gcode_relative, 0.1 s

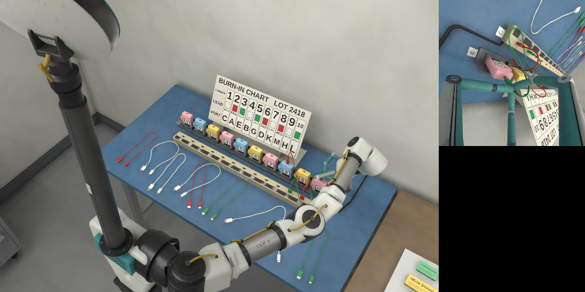R 769 -258 892, 6 61 -79, -2 79 61, 0, tips 0 -2 165, 7 3 168, -7 3 168. Base. Camera -284 -604 2300, 51 41 -75, 59 -81 -4

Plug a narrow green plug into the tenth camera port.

G91 G1 X0.0 Y0.0 Z0.0 A0.0 B-0.2 C0.0 S0.0
